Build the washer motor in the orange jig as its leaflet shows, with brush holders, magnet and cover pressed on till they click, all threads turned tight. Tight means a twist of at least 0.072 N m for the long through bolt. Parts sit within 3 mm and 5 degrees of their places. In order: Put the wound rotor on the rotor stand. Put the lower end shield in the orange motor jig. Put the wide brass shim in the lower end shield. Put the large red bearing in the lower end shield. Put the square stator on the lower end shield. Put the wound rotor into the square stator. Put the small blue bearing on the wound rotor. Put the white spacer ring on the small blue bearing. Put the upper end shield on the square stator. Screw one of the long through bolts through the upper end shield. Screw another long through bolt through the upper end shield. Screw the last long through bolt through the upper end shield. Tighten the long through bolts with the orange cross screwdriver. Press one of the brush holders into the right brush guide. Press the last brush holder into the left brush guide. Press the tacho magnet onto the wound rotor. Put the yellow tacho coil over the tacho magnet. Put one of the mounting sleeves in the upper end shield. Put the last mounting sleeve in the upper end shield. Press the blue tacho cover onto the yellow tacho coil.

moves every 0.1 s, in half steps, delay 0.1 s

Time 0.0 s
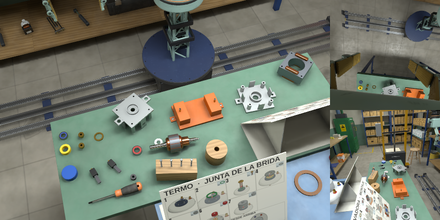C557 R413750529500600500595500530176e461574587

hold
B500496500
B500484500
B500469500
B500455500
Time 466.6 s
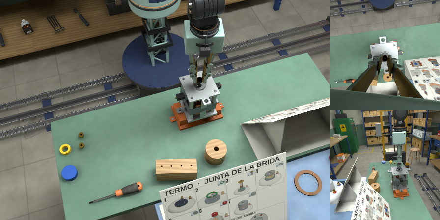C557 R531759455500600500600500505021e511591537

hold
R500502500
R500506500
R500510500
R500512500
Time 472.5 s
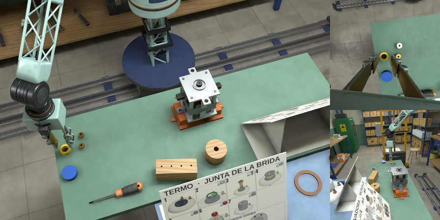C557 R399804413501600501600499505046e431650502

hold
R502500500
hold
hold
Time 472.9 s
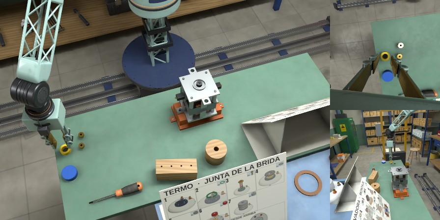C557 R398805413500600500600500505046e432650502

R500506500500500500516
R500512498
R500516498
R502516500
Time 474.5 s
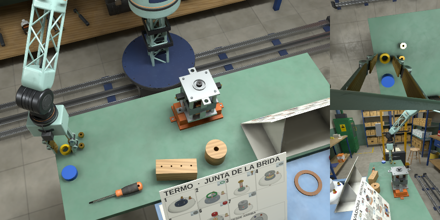C557 R399814413500600500600500505062e431656500

hold
hold
R500498500
hold
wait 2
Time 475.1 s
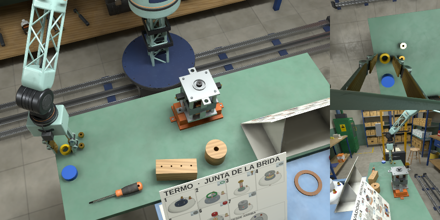C557 R399814413500600500600500505062e431656500

R500500500500500500474
hold
hold
hold
hold
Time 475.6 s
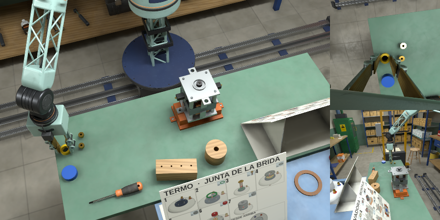C557 R399814413500600500600500505041e431656500

hold
R500498500
R500484500
R504466501
R519442506
R540430511502500500500
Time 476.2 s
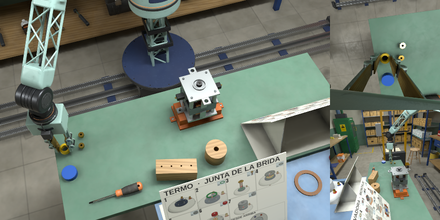C557 R399811413500600500600500505041e431654501

R565426520
R582432526
R594444529
R600450530
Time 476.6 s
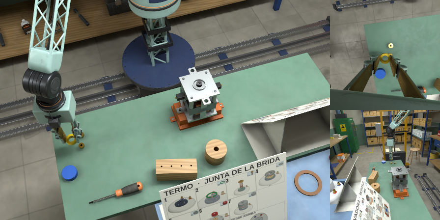C557 R410797416499600499600501505041e439638505

R603458532
R605460533
R605460533
R605460531
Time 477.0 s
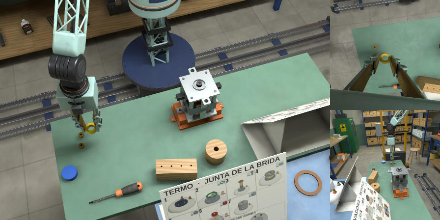C557 R431787423499600499600501504041e452624510

R603460532
R603460532
R605460531
R603460532
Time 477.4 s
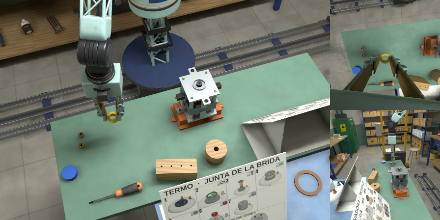C557 R455778431499600499600501504041e469610517

R605460531
R605460531
R605462531
R603460532
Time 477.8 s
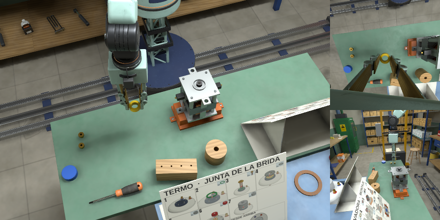C557 R476770437499600499600501504041e482602523

R603460532
R603460532
R605462531
R607460531
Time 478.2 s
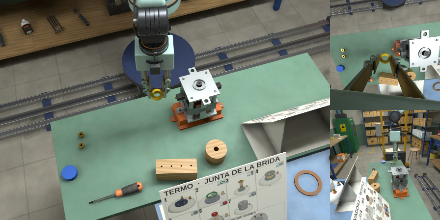C557 R494763443499600499600501504041e491596529

R607462531
R603466532
R596476528
R588486525
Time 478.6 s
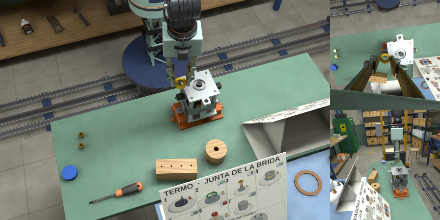C557 R516755450499600499600501504041e502590536

R567504518
R546522512
R523530505
R508526501
